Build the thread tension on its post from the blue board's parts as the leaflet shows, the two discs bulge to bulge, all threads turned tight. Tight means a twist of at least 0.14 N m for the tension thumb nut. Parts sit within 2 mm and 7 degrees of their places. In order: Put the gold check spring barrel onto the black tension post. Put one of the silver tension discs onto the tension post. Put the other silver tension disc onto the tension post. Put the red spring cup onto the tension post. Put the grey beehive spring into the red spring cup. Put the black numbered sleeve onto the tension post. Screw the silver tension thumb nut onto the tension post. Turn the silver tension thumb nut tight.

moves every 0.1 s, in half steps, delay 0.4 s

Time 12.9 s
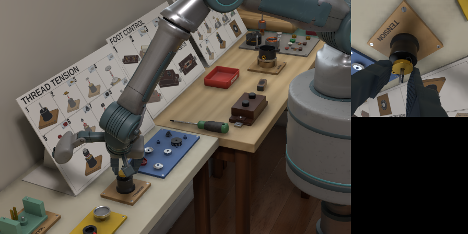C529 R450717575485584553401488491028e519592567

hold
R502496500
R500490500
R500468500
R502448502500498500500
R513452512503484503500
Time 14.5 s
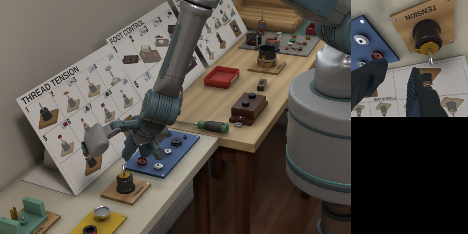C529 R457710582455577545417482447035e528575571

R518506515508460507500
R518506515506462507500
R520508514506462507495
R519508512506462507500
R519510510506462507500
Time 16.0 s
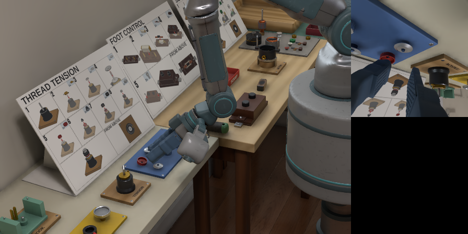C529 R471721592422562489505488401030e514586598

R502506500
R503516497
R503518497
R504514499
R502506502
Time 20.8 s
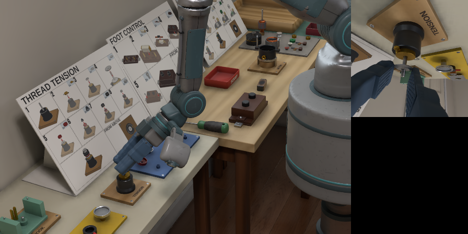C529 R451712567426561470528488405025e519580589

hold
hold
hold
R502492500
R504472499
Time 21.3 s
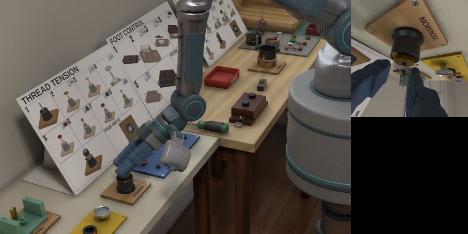C529 R451715567427561470528488405031e518581589

R505454503
R509442523501502496500
R514446546502504491500
R522470571503508487500
R527502586504510483500
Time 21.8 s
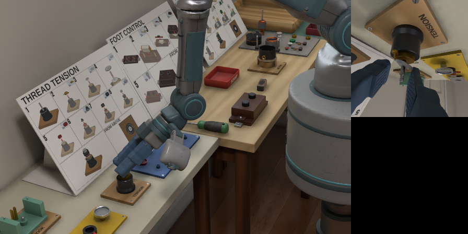C529 R452711567427561470528488405031e521577590

R527526592506510480500
R527536592506510480500
R529542592506512480500
R528544588506512480500
R526544582504510483500
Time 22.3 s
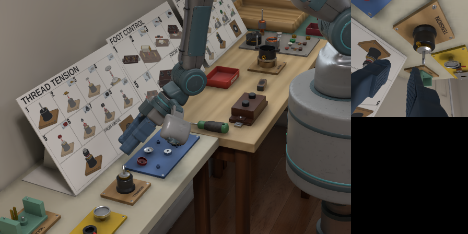C529 R456705582432570476522488403031e526568601

R525544574505508485500
R519538559504506489500
R513530542503504493500
R509516523
hold
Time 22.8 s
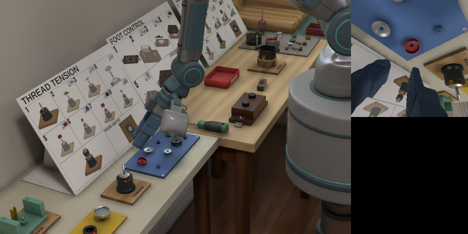C529 R463717605443581484511489401031e523573614

hold
hold
R502506500
R503516497502502500500
R503518497
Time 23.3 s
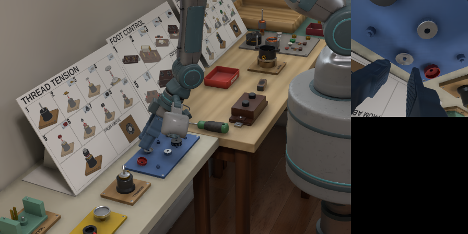C529 R465722612446583487508490401031e522575617

R502512500500500500500
R502506502
R503502503
R502500502
hold
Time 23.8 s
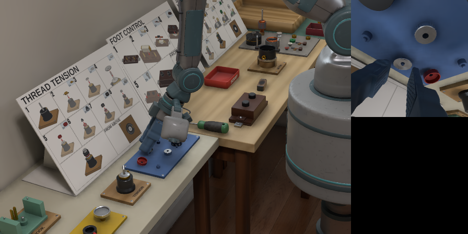C529 R465726612446584488508491401031e520578617

hold
R502498500500500500490
hold
hold
R502496502
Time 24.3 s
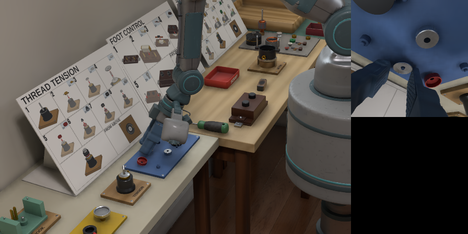C529 R465727612446584488508490401031e519579617

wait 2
R502496500500500500494
R502486500
R502474498
R499462486500498500500
R495456466500496500500
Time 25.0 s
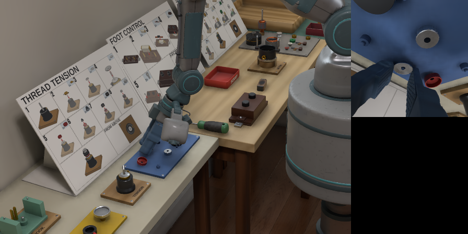C529 R465727612447584488508490401026e519579617

R487452443500492500500
R481452424500488500500
R477454413500486500500
R476456409500486500500
R477460407498486502500
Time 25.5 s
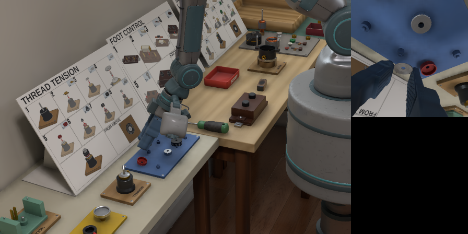C529 R464719607447584487509490401026e524572612

R477464407498484502500
R478470411498486500500
R479476416498488500500
R485488434498492500500
R490500453500494500500
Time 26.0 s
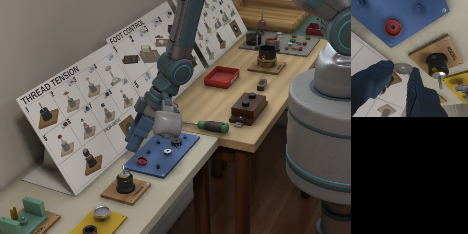C529 R457709584449584481521491403026e528566598

R495502477
hold
hold
hold
hold
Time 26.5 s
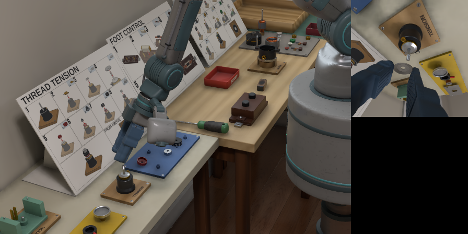C529 R452706567451584477529491405026e529567590

hold
R504510499
R502518502
R502518502
R502510502
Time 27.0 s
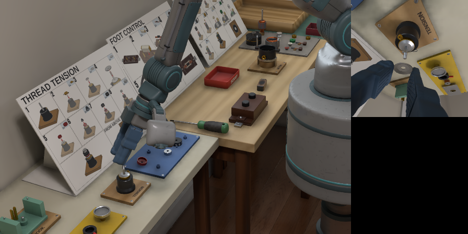C529 R452706567451584477529491405026e529567590

R504508499
R504506499
hold
R502500502
hold
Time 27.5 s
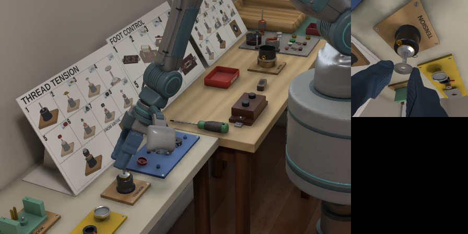C529 R452710567451584477529491405026e526570590

hold
R504504499
R504514499
R502518500
R502516502
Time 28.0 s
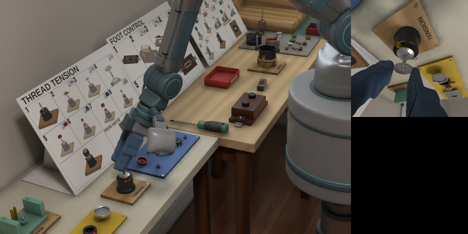C529 R452711567451584477529491405026e526571590

R502510502
R502504502500500500510
R502500500500500500506
hold
hold
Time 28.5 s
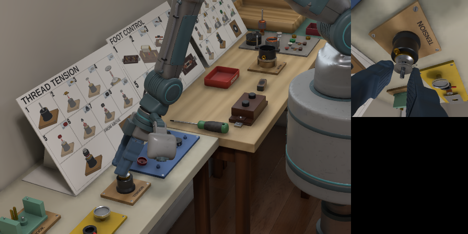C529 R452715567451584477529491405026e523574589

hold
hold
hold
R504494499
R504490499
